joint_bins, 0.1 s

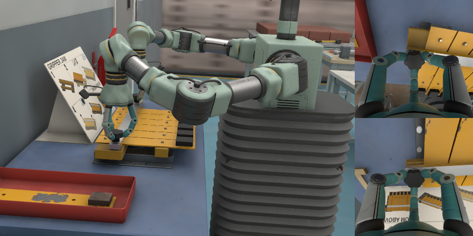R joints 91 28 -81 89 -132 122 141, 542 -135 107, 0 0 -100, 54 84 0, 33, tips 0 -24 145, 22 12 145, -21 13 145. L joints 80 45 -63 90 137 -141 -134, 536 303 107, -1 0 -100, 63 -77 0, 33, tips 0 26 145, 20 -13 145, -21 -11 145. Torso joints 287. Base. Camera 315 1422 516, 4 -95 -30, -100 -6 5

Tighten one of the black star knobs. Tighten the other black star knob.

128 128 128 128 128 128 128 33 128 118 132 141 137 134 115 136 135 129 128 127 128 128 129 127 35 128 138 132 138 119 134 115 122 135 128 128 128 128
